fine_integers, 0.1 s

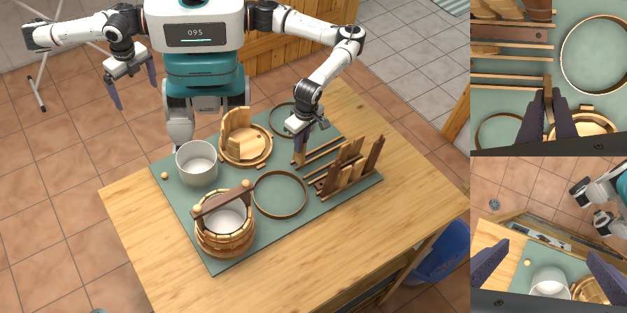R 340 -190 279, 0 0 -100, -69 73 0, 128. L 471 334 144, 0 1 -100, 65 -76 -1, 14. Base. Camera 1320 127 1282, -58 -1 -81, 2 100 -2
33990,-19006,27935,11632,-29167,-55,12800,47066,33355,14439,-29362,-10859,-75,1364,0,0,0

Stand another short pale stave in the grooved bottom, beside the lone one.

33986,-19001,27912,11633,-29169,-57,12800,46669,30489,14439,-30989,-5072,33,0,-14,-6,1
